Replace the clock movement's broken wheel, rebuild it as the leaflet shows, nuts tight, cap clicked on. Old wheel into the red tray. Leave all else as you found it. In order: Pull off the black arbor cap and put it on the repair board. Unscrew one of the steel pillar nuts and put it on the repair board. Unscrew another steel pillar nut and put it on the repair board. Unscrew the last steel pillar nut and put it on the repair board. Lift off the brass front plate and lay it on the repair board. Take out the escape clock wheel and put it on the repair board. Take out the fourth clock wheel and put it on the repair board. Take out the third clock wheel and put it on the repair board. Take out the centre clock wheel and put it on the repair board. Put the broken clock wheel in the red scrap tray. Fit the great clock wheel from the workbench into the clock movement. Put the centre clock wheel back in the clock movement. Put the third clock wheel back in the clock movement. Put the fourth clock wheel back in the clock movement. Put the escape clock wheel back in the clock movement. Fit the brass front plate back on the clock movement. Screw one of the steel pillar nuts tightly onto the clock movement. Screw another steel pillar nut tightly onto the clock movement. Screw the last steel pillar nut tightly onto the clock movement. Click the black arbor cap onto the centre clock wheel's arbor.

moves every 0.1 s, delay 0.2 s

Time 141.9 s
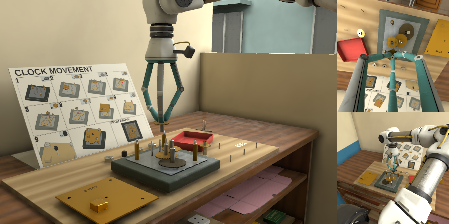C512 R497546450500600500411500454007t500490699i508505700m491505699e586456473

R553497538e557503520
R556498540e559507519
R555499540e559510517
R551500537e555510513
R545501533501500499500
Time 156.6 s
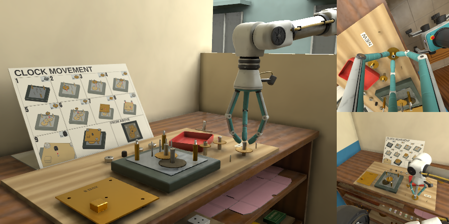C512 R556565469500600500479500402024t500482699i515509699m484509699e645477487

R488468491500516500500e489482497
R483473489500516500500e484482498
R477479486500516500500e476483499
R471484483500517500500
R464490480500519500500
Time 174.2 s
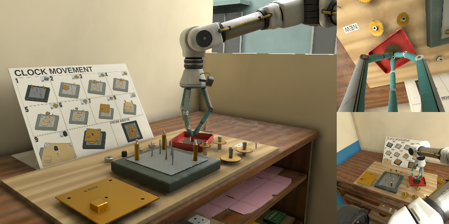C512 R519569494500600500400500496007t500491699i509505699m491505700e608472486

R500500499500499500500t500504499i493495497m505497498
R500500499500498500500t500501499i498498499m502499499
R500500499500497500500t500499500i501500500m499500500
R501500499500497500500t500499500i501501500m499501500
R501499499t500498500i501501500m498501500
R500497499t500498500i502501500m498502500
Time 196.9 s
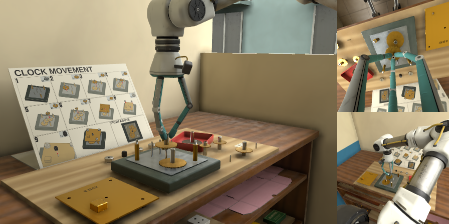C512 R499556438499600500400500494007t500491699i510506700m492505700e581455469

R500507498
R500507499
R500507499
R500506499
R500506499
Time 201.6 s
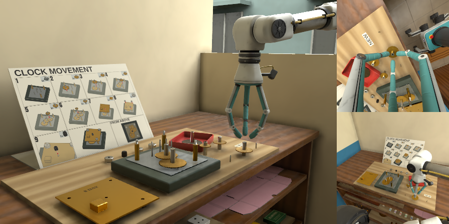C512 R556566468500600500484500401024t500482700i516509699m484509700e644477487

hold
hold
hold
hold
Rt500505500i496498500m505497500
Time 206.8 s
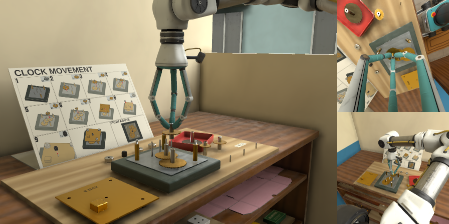C512 R502551446500600500486500401008t500490700i509506699m491505700e587460475

R501507499
R500507499
R500507498
R500506498
R500506498
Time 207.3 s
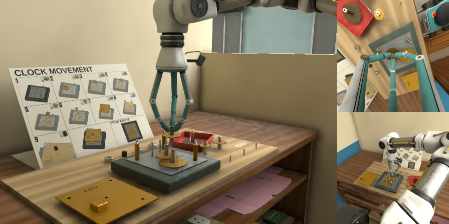C512 R502554446500600500486500401008t500490700i509506699m491505700e587462476

R500506498
R500507499
R500507499
R500507499
R500506499
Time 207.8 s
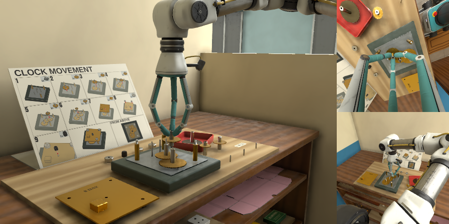C512 R502557446500600500486500401008t500490700i509506699m491505700e586463476

R500506498
R500506498
R500507498
R500507499
R500507499
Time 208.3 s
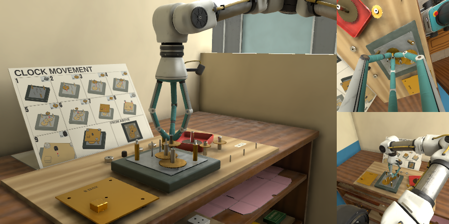C512 R502560446500600500486500401008t500490700i509506699m491505700e586465477

R500506499e498502500
R500505499
R500503498
hold
hold
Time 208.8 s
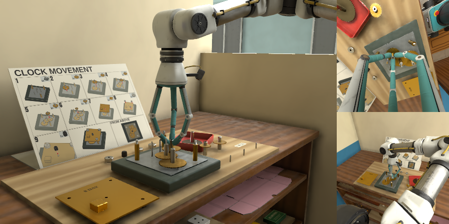C512 R502562446500600500486500401008t500490700i509506699m491505700e585465477

hold
R500500499500501500500t500503499i498499499m504498498
R500500499500502500500t500501500i500500501m501500500
R500500499500503500500t500499500i501501500m499500500
R500500499500503500500t500498500i501501500m498501500
R500499499t500497500i502501500m498501500
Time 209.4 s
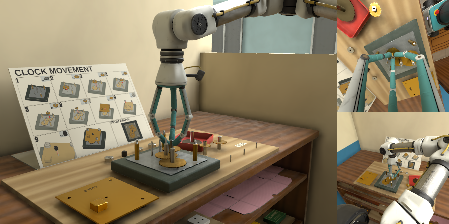C512 R502563446500600500484500401010t500490700i510506700m491506700e585465477

R500497499t500497500i502501500m497501500
R501492498t500493500i506503500m494503500
R501485498501501500500i505503500
R501476499501504500500i503501500
R501470500500508500500
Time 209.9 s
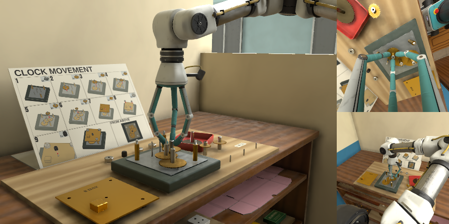C512 R502561446500600500482500402023t500482700i516509699m485509700e585465477

R505470504500511500500m500500499e510485498
R512474510500512500500e517486501
R522481519500514500500e526490506
R531488528500517500500e536495511
R541494538500521500500e547500515
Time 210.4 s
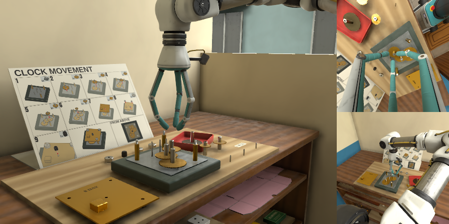C512 R505550449500600500469500405025t500481700i516509699m484509699e591459476

R547497544500524500500e555503516
R550499546500525499500e557506515
R549499545500524499500e555507512
R544501540500522499500e548508509
R538502535500519500500e542507506
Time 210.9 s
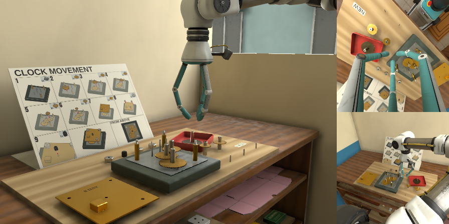C512 R523549467500600500440500420025t500481700i516509699m484509699e612459482

R532506529500516499500e534509505
R527510524501514499500
R521515520501513499500
R517521516501513500500
R513527511500513500500
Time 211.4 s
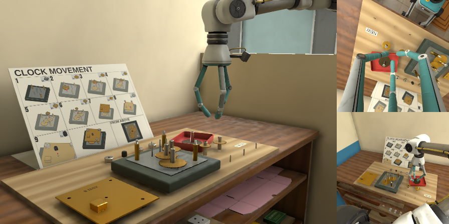C512 R536552479500600500423500436025t500481700i516509699m484509699e626463485

R509532507500513500500
R505535503500512500500
R502534500501511500500e497512504
R500528499
R500520498501504500500
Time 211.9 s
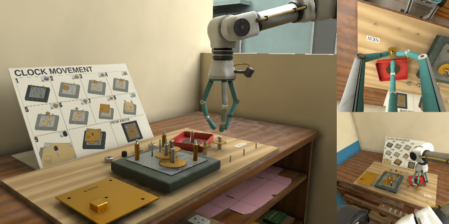C512 R540565483500600500413500450025t500481700i516509699m484509699e629469487

R500511499
hold
hold
hold
Rt500504499i498499500m502499500
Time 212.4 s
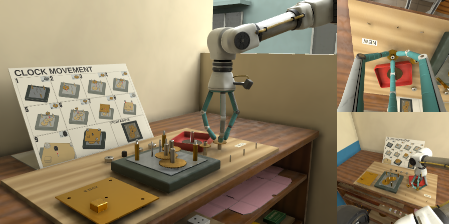C512 R540570483500600500411500454025t500481700i516509699m484509699e627470487

Rt500506499i496498500m504498500
Rt500506500i496498500
Rt500504500i496498500m504498500
Rt500504500i496498500m504498500
Rt500505500i496498500m504498500
Rt500505500i496498500m504498500
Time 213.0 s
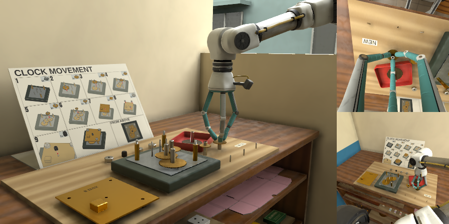C512 R540570483500600500411500453012t500488699i511506699m489506699e627470487

Rt500501499i498499499m501499499
Rt500504498i493496497m507496497
Rt500506497i491494496m509494496
Ri492495497
Rm508495497
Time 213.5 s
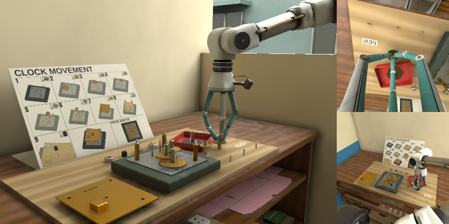C512 R540570483500600500411500453008t500490699i509505699m491506699e627470487

hold
R500498498
R500496498
R500491498
R500484499
R500473499
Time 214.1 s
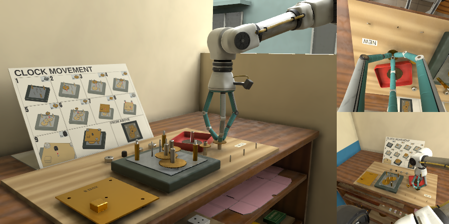C512 R540570483500600500411500453008t500490699i509505699m491505699e628470487

R500463499e506488496
R499458497e504483494
R497458496
R493463493
R489468491
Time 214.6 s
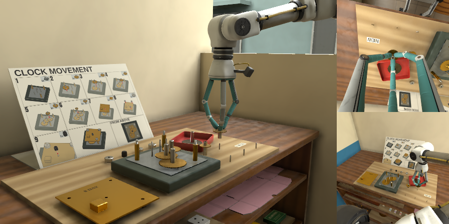C512 R540558483500600501411500454008t500490699i509505699m491505699e629465485

R484473486
R480478483
R474483479e473488495
R469488475e469488494
R462493470e459488492
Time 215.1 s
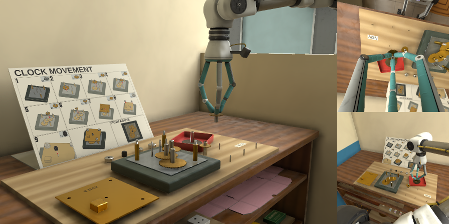C512 R534546479500600501411500453008t500490699i509505699m491505699e623459483

R455496464e453491491
R449498459e444493488
R444498456e441493484
R444499456e440495481
R446500458499500501500e445499481
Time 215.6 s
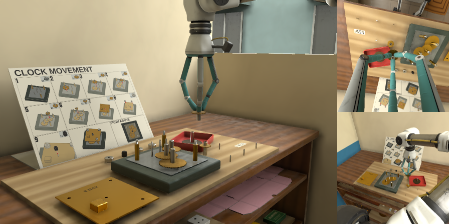C512 R517544466501600501411501453008t500491699i509505699m491505699e603455478

R454502463e453501482
R462505469
R474510478
R483515485
R492516492
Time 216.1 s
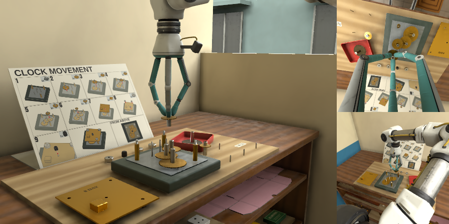C512 R497545451500600500411500454008t500491699i509505699m491505699e584454471

R497514496
R500509498
hold
R500501499
hold
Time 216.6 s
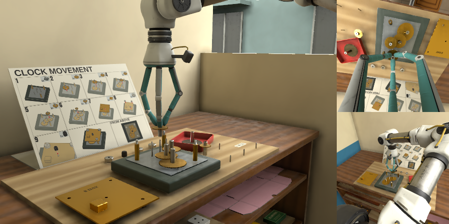C512 R494551448500600500411500453008t500491699i509505699m491505699e581457471

hold
R500500498
R500502498
R499505498
R499506499i492495497m507494497
R500507499
R501506499
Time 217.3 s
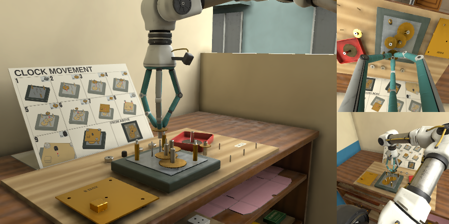C512 R494552448500600500411500453008t500491699i509505699m491505699e581458471

R501507499
R501507499
R500507499
R500506498e497501499
R500506498
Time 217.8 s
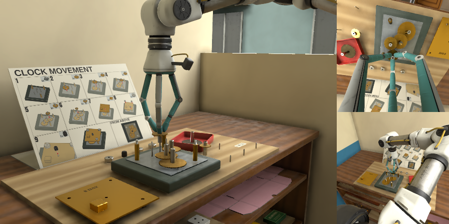C512 R494555448500600500411500454007t500490699i509505699m490505699e580459471

R500506498
R500507499
R501507499
R501507499
R500506499i493495497m508496497
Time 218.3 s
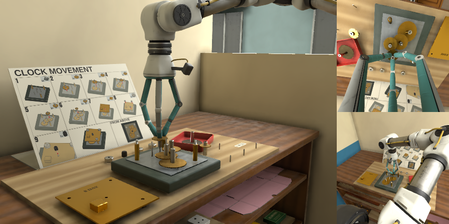C512 R494558448500600500411500453007t500490699i509505699m490505699e580460471

R500506499
R500506499
R500507498
R500507499
R500505499
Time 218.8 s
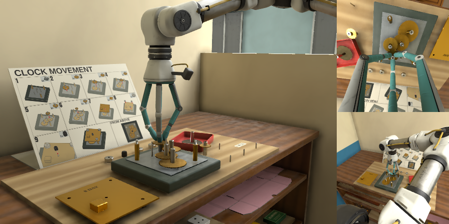C512 R494561448500600500412500453007t500490699i509505699m491505699e579461472

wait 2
Rt500504499i496497498m505497498
R500500499
hold
Rt500503499i496497499m504497499
R500500498501501500500t500501500i499499500m501499500
R500500498501502500500t500499500i501500500m499500500
R500500498500503500500t500499500i501501500m499501500
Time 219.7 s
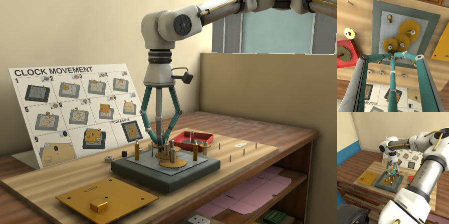C512 R494563448500600500411500454008t500490699i510505699m491505699e579462472

R500500499500504500500t500498500i502501500m498501500
R500499499t500498500i502502500m498501500
R500496499t500494500i505503500m495503500
R500491498
R500485498t500496500i503502500
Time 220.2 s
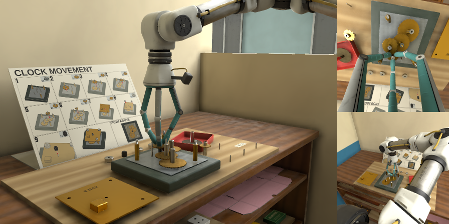C512 R494563448500600500410500457014t500487699i512506699m488507699e579462472

R501477499500502500500e504489497
R502471500500505500500
R506470502500507500500
R513474506500508500500
R523482513500509500500
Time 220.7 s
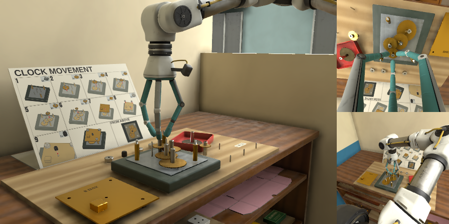C512 R494556448500600500408500460023t500482699i516509699m484509699e581457471

R533488519500510500500e534492512
R542493525500512499500e543494515
R547496528500513499500e547497516
R547500528500513499500e546500515
R542502525500512500500
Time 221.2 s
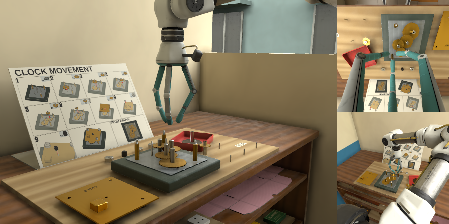C512 R506549456499600500404499473023t500482699i516509699m484509699e595454475

R536506521500511500500
R531509517500510500500
R525516515501509499500
R520520512501508499500
R515526508500508499500e509510506
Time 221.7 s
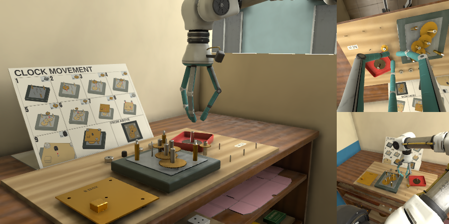C512 R522551466499600500401499489023t500482699i516509699m484509699e611455480

R511531505500508500500
R506533502500508500500
R503533500500507500500
R501527499
R500519498e497516506
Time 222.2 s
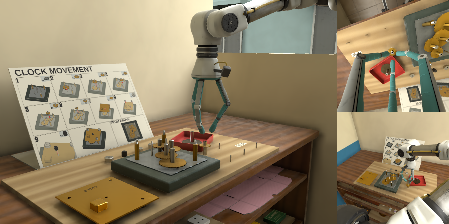C512 R527563469500600500400500501023t500482699i516509699m484509699e612460483

R500510499
hold
hold
hold
Rt500503500i498499500m502499500
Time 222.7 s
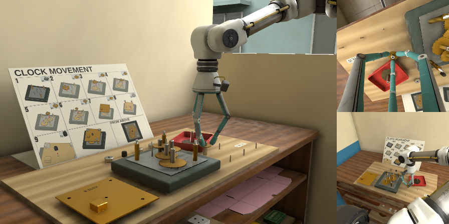C512 R527570469500600500400500504023t500482699i516509699m484509699e611464484

Rt500505500i496498500m504498500
Rt500505500
Rt500505500i496498500m504498500
Rt500505500i496498500m504498500
Rt500505500i496498500m504498500
Rt500501500i496498500m504497500
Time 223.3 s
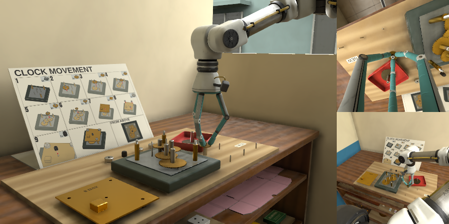C512 R527570469500600500400500504012t500488699i511506699m489507699e611464484

Rt500503499i497498499m502498499
Rt500507497i492495496m507495496
Rt500508497i492495496m509495496
hold
hold
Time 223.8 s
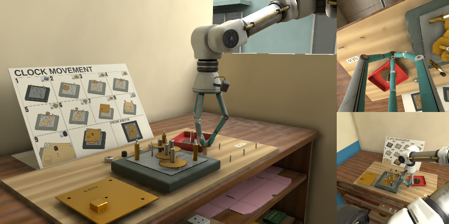C512 R527570469500600500400500504008t500491699i509505699m491505699e611464484

hold
R500498498
R500496499
R500491499
R500485499
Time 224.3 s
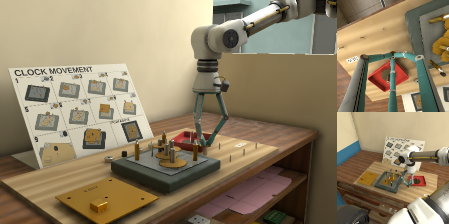C512 R527569469500600500400500504007t500491699i509505699m491505699e611464484

R500473498
R500463498
R499458497e507484494
R497458496e504483493
R493463494e499485493
